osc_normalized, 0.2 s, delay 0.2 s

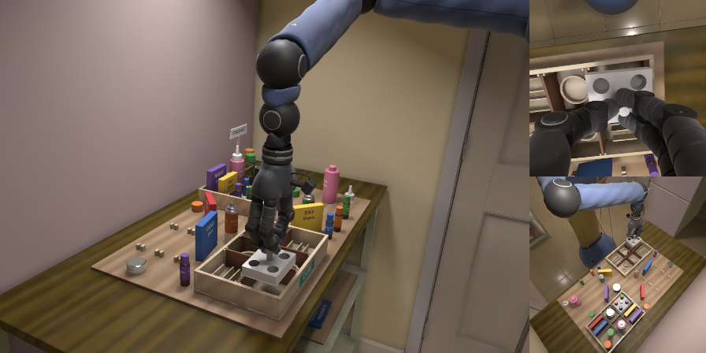R 632 -28 148, 0 -1 -100, 19 98 -1, 0, tips 0 -9 176, 15 6 177, -15 12 178. Base. Camera 330 689 568, 39 -86 -34, -90 -43 5

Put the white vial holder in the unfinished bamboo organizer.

[-0.002, 0.003, -0.002, 0.000, 0.000, 0.000, 1.00, 0.000, 0.000, 0.000, 0.000, 0.000, 0.000, 0.000, 0.000, 0.000, 0.000, 0.000, 0.000]
